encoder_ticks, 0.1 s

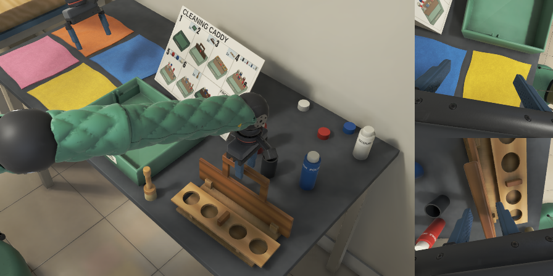R joints -50 133 21 68 131 -69 74, 873 -681 983, 0 0 -100, -97 -22 0, 42. L joints 86 38 -74 102 96 -80 -16, 795 44 1024, 7 -40 -91, -98 -17 0, 110. Torso joints 580. Base. Camera 329 -1262 1929, 40 56 -72, 81 -59 0
1479,3564,2288,2820,3534,1259,2894,42,3022,2479,1205,3208,3136,1133,1861,110,580,0,0,2048

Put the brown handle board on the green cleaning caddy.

1468,3561,2289,2824,3530,1273,2896,42,3022,2479,1205,3208,3136,1133,1861,110,581,0,0,2048
